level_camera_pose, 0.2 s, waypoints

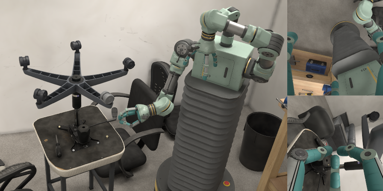R -18 1182 1512, -94 24 -24, -34 -59 73, 9, tips 0 -14 143, 11 6 142, -10 6 142. L 337 837 1489, 0 100 0, -88 0 47, 142, tips 0 82 147, 71 -41 147, -71 -41 147. Camera 2167, 5 56 83, 100 -8 0
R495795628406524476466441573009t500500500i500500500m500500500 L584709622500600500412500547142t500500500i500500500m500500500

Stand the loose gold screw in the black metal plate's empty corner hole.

R490806630415543468447438558003t500506498i492495497m508496497
